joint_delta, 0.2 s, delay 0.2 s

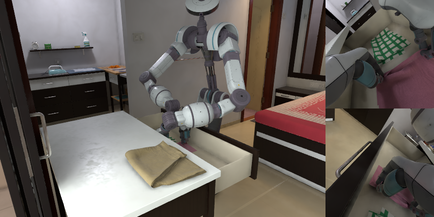R joints 62 14 -97 94 47 -41 -1, 423 243 713, 5 -1 -100, 3 100 -1, 0, tips 19 51 152, 29 68 154, 6 69 153. L joints 33 38 -34 83 79 -70 -80, 597 238 711, 6 0 -100, 3 100 0, 0, tips 20 -53 151, 29 -67 153, 6 -68 153. Torso joints 547. Base. Camera 1290 1364 1394, -51 -81 -30, -84 54 -3

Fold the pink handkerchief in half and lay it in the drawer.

R505505494504501505504514t502490502i501506501m500505501 L501497498502496501505513t501511502i501494501m500494501 B500500500
